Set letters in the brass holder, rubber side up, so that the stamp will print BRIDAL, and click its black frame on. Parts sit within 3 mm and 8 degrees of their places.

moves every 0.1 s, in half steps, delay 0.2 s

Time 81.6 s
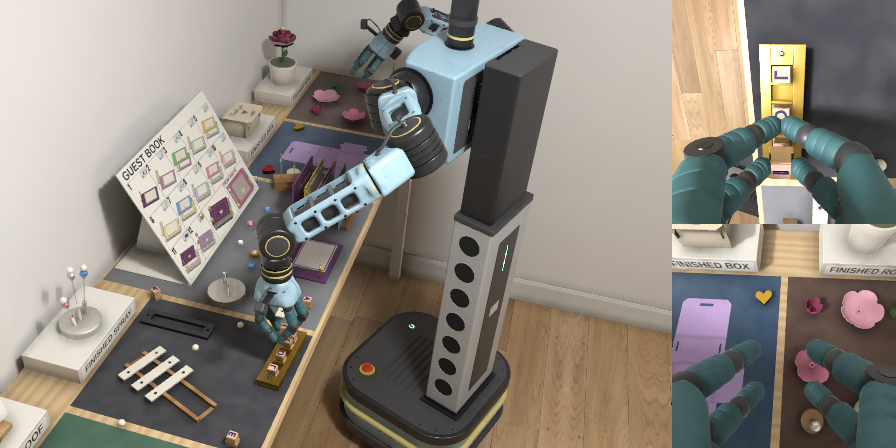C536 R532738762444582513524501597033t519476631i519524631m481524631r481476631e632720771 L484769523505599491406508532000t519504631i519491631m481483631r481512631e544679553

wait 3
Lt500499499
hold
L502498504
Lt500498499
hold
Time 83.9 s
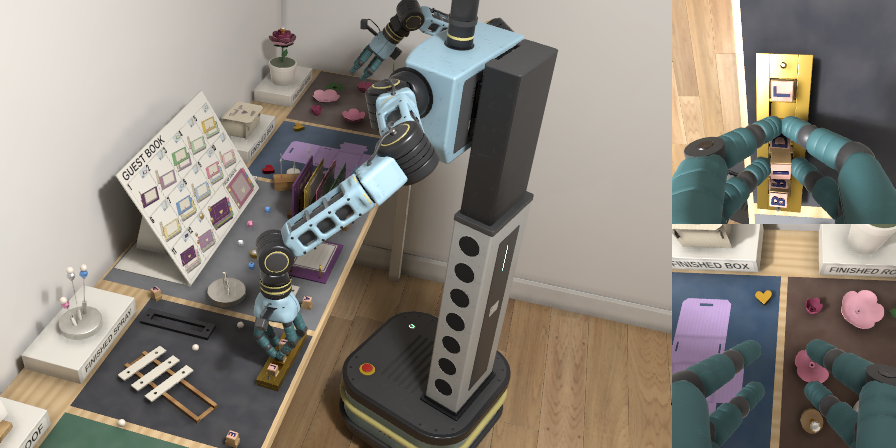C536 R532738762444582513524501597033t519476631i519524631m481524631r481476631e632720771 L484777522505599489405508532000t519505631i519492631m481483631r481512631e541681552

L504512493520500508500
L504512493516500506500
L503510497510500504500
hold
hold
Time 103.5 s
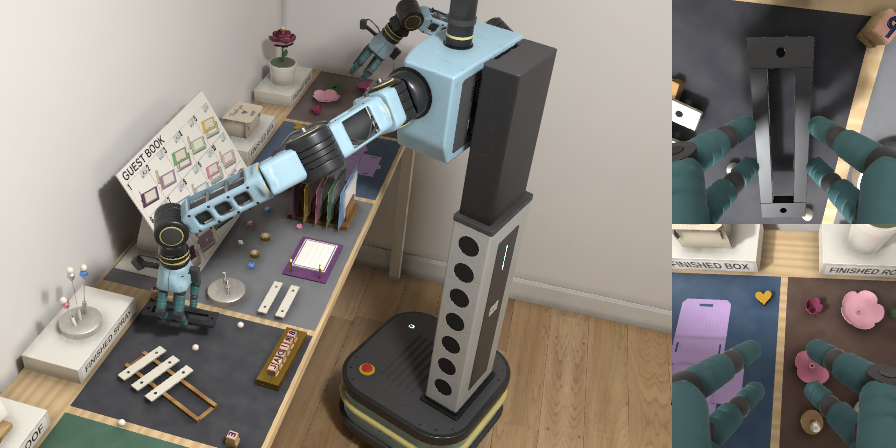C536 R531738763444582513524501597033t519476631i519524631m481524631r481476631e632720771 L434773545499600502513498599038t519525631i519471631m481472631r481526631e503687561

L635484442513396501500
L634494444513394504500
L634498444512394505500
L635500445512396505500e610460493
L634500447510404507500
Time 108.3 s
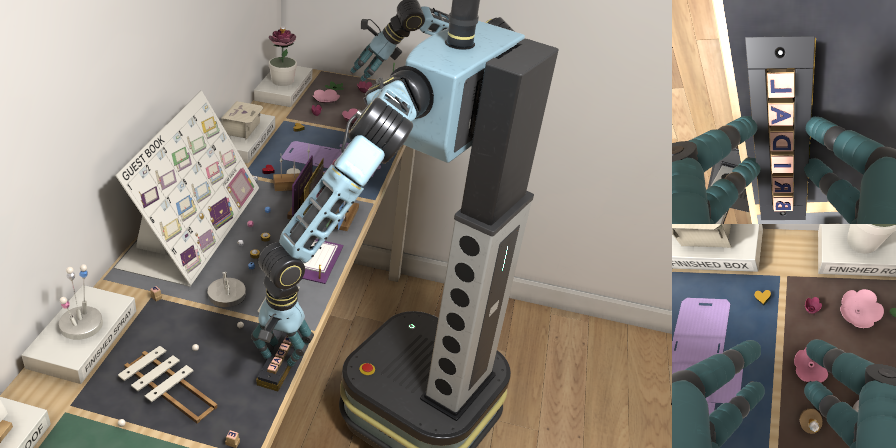C536 R532738763444582513524501597033t519476631i519524631m481524631r481476631e632720771 L485780524500600500407500536035t519523630i519473630m481473630r481524630e528671555

L498506496
hold
hold
L500510497
L501510499501500501500
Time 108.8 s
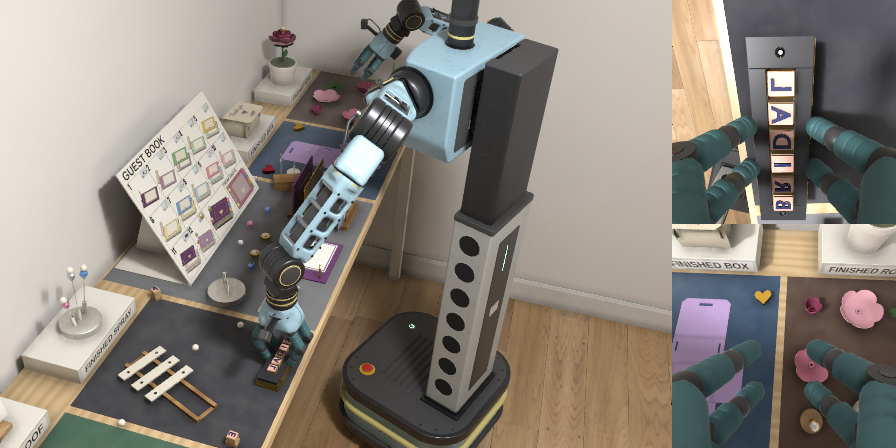C536 R532738763444582513524501597033t519476631i519524631m481524631r481476631e632720771 L485780523500600499407500536035t519523630i519473630m481474630r481524630e528671555

L501504499
L501498499
hold
hold
hold
L500502500t500470486i500546475m500546474r500456475
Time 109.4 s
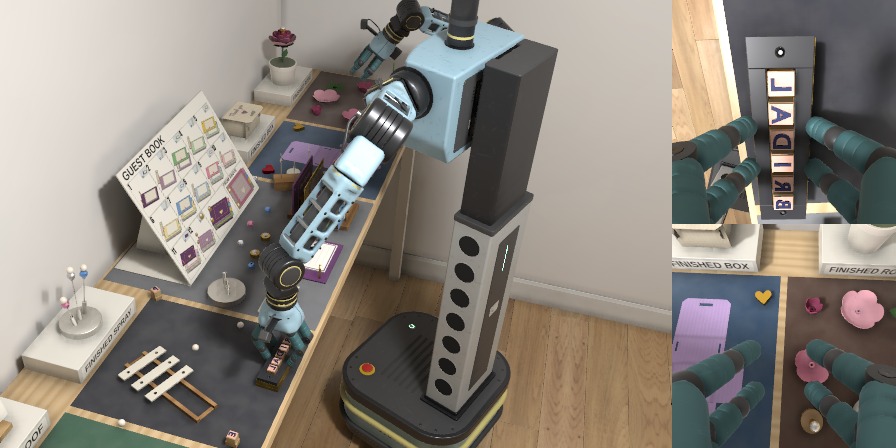C536 R531738762444582513524501597033t519476631i519524631m481524631r481476631e632720771 L485780523500600500407500536035t519523630i519473630m481474630r481524630e528671555

L500506500t500485495i500523492m500523492r500478492
Lt500501500i500499500m500499500r500501500
L500502500t500502500i500497500m500497500r500502500
L500486500t500504500i500496500m500496500r500504500
L500462497t500508500i500494500m500494500r500507500
L494428486t500508501i500494501m500494501r500507501
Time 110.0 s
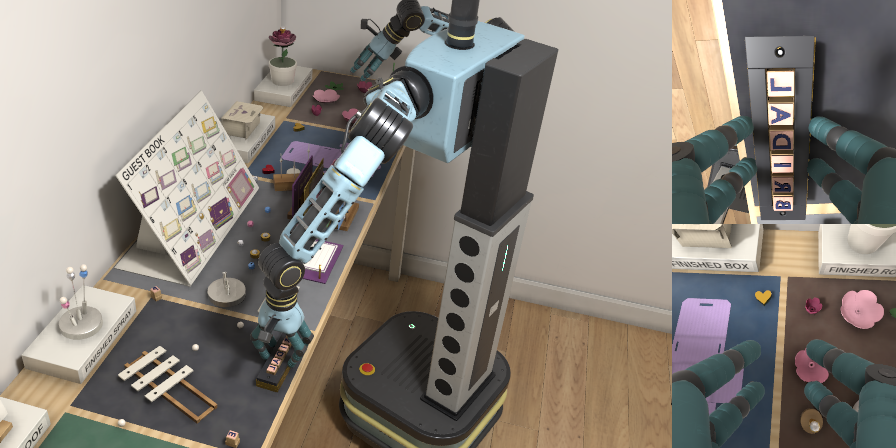C536 R532738762444582513524501597033t519476631i519524631m481524631r481476631e632720771 L485780523500600500407500536041t519527630i519469630m481470631r481527630e528671555

L491404475t500505501i500498501m500497501
L485394467
L480398463m500501500
L482414467i500501500
L485432472
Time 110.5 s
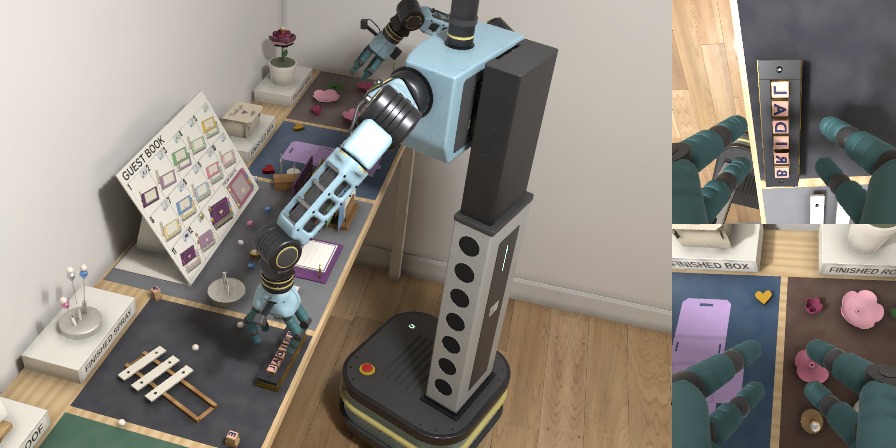C536 R532738762444582513524501597033t519476631i519524631m481524631r481476631e632720771 L482761517500600500407500536052t519534631i519466631m481466631r481534631e532664557

L492458482
L497478492
hold
hold
hold
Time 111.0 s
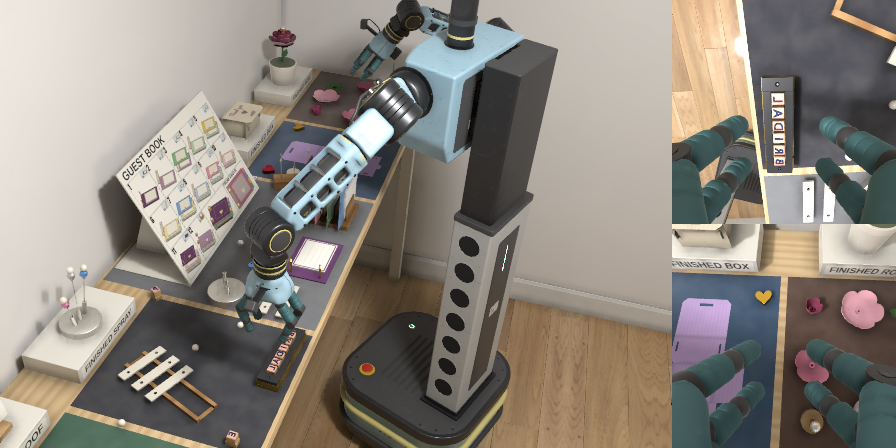C536 R531738762444582513524501597033t519476631i519524631m481524631r481476631e632720771 L480754514500600500407500536052t519534631i519466631m481466631r481534631e532663558

hold
hold
hold
hold
hold
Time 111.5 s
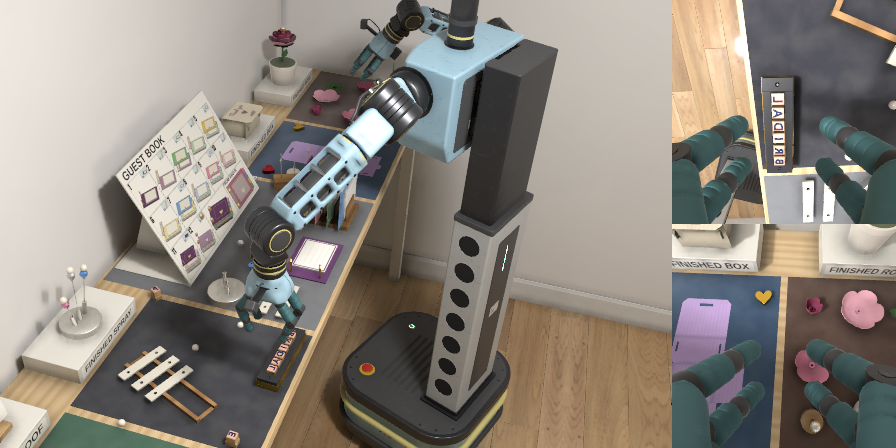C536 R531738762444582513524501597033t519476631i519524631m481524631r481476631e632720771 L480754514500600500407500536052t519534631i519466631m481466631r481534631e532663558

hold
hold
hold
hold
hold
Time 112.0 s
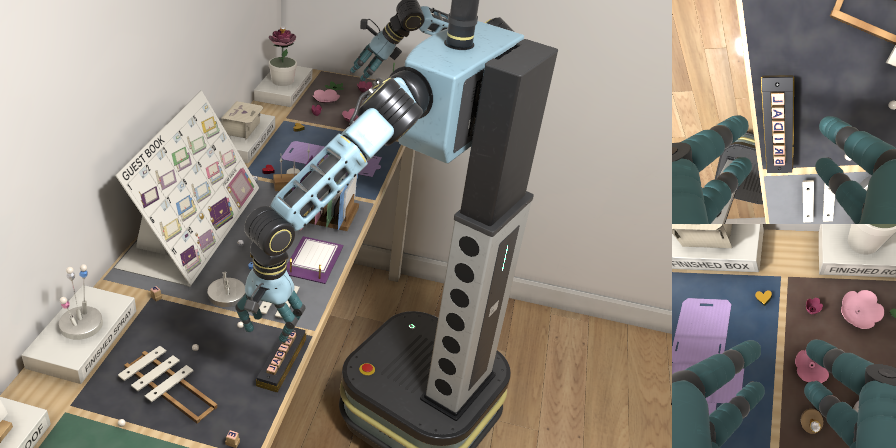C536 R531738762444582513524501597033t519476631i519524631m481524631r481476631e632720771 L480754514500600500407500536052t519534631i519466631m481466631r481534631e532663558

done
